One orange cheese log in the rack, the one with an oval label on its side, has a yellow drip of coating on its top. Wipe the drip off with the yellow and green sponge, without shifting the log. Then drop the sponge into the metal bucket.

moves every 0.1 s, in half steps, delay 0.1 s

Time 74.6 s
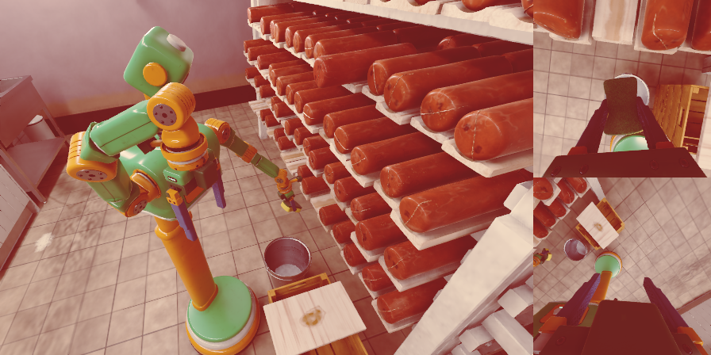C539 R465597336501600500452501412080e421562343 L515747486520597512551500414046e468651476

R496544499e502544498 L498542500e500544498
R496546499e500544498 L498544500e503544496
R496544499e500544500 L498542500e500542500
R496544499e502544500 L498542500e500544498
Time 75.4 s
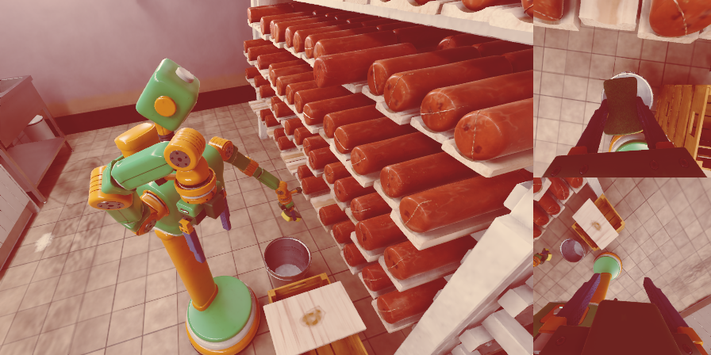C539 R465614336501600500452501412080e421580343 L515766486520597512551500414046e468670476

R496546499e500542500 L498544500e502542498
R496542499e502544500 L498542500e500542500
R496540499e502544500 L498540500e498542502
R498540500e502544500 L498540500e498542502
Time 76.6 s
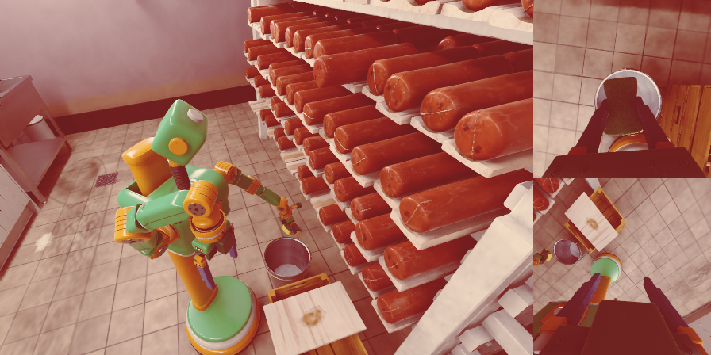C539 R465642336501600500452501412080e421607343 L515792486520597512551500414046e468697476

R496544499e500544500 L500542500e500544500
R498542500e502544500 L498540500e500544502
R498540500e502542500 L498540500e500542502
R498542500e500542500 L500540500e500542500
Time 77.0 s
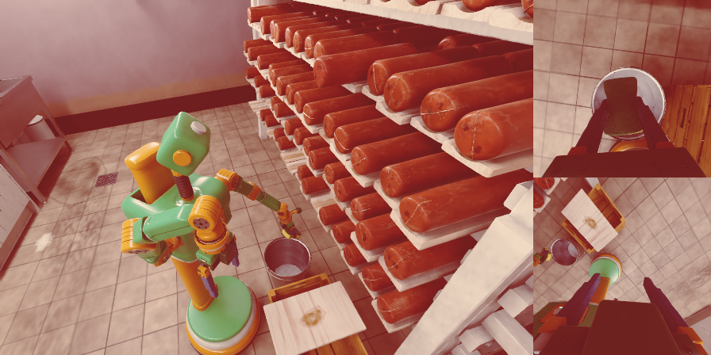C539 R465651336501600500452501412080e420616343 L515802486520597512551500414046e468706476

R496544499e500542500 L500542500e500542498
R496542499e500544500 L498540498e500542500
R496542499e502544500 L498540498e500542500
R498542500e502542500 L498542500e500542500
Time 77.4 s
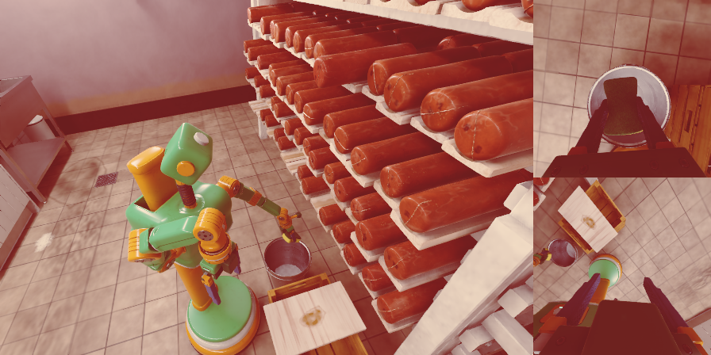C539 R465660336501600500452501412080e420625343 L515811486520597512551500414046e468715476

R498542500e502544500 L500540500e500542500
R498540500e504542501 L500538500e499540504
R496534497e506542503 L500534500e497538508
R496528499e507540505 L498528500e494534511
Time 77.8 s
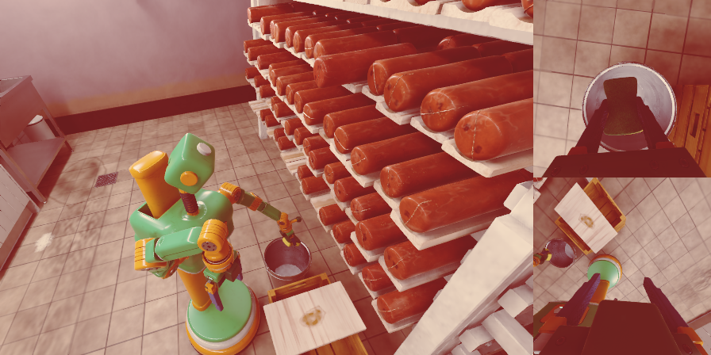C539 R465668336501600500452501412080e421634343 L515819486520597512551500414046e468723477

R498522500e506530503 L498520500e495526507
R498516500e502516502 L498514500e498516502
Re500506500 Le500508498
hold
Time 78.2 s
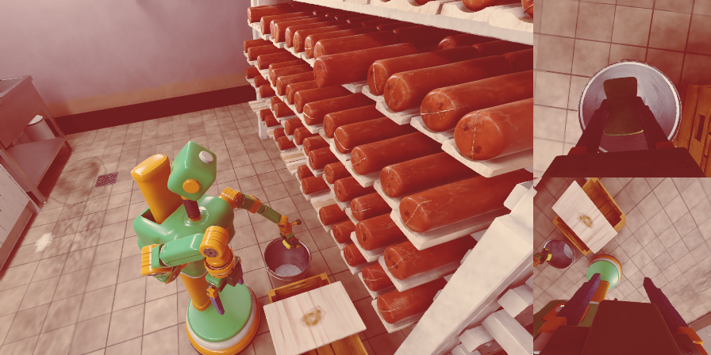C539 R464673336501600500452501412080e422640343 L515824486520597512551500414046e467729478

hold
hold
L500500500500500500533
hold
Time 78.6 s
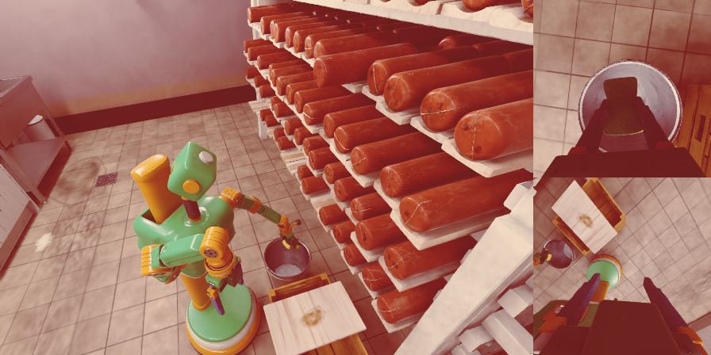C539 R464673336501600500452501412080e422640343 L515824486520597512551500414046e467729478

R498502500
hold
L498494500
L498474500
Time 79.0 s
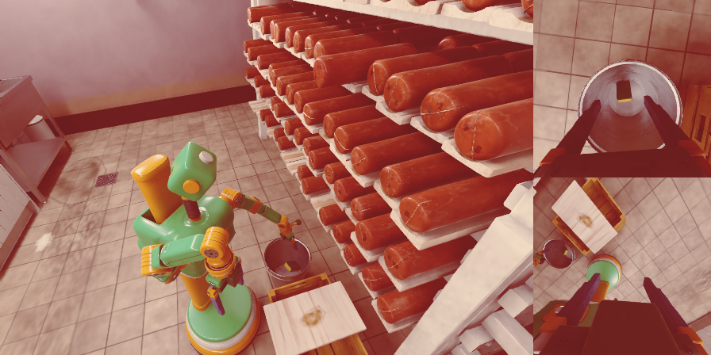C539 R465673336501600500452501412080e422640343 L515824486520597512551500414079e467729478

L498450498
L498432498
L498426498
L499434496
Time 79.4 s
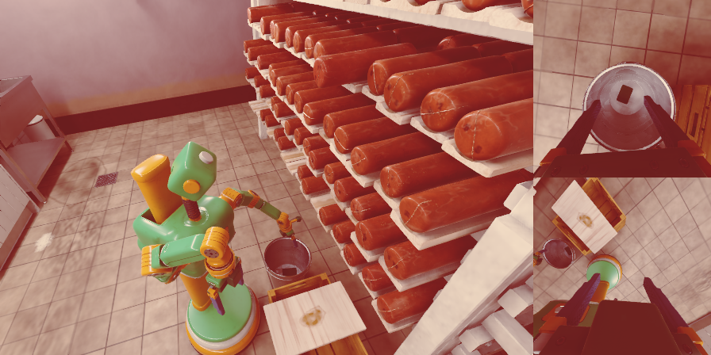C539 R465673336501600500452501412080e422640343 L515815486520597512551500414079e464724485

L499448496
L498472498
hold
hold
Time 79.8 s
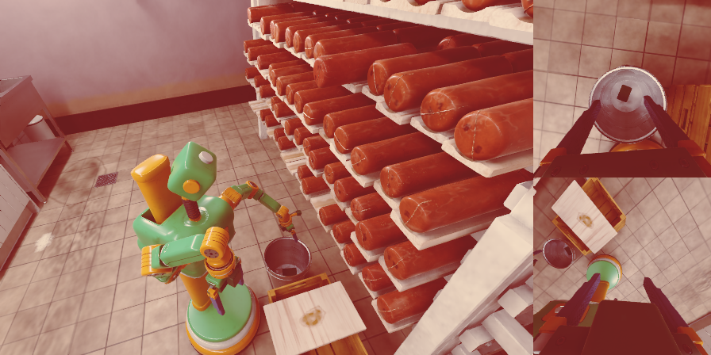C539 R465673336501600500452501412080e422640343 L515804486520597512551500414079e463716492

hold
hold
hold
L500498498
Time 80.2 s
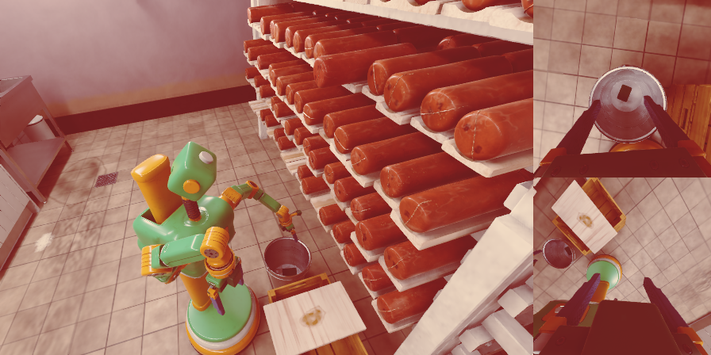C539 R465673336501600500452501412080e422640343 L515804486520597512551500414079e463716492

hold
hold
hold
hold
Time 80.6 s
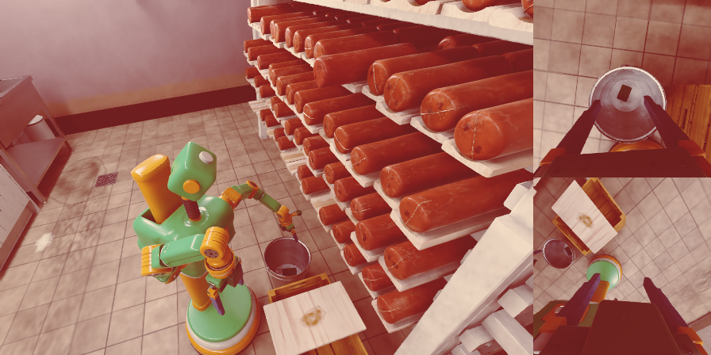C539 R465673336501600500452501412080e422640343 L515804485520597512551500414079e464716492

hold
hold
hold
hold
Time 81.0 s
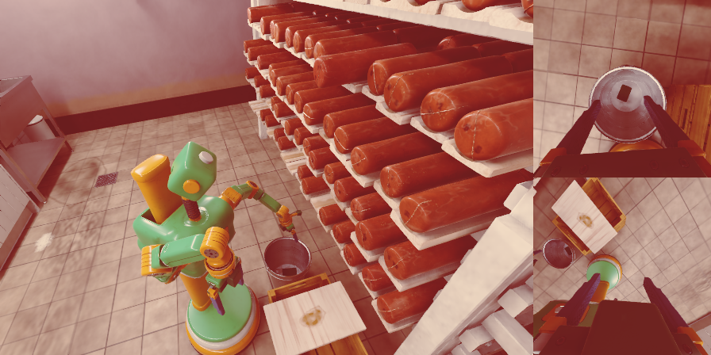C539 R465673336501600500452501412080e422640343 L515804485520597512551500414079e464716492

hold
hold
hold
hold
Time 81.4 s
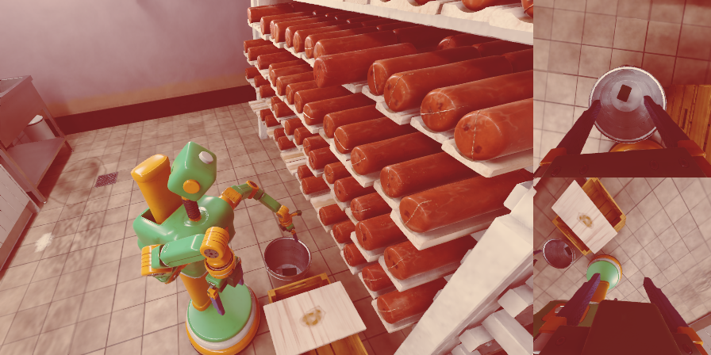C539 R465673336501600500452501412080e422640343 L515804485520597512551500414079e464716492

hold
hold
hold
hold
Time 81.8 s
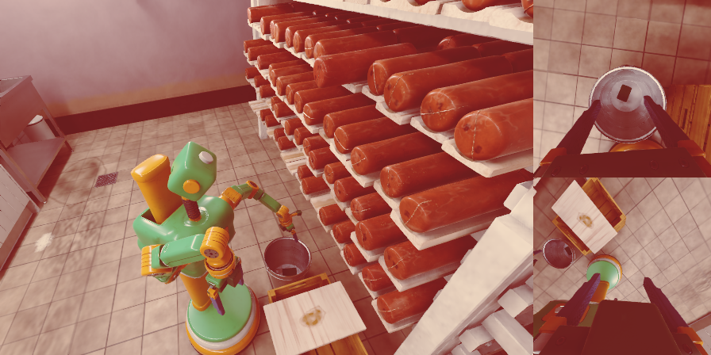C539 R465673336501600500452501412080e422640343 L515804485520597512551500414079e464716492

done
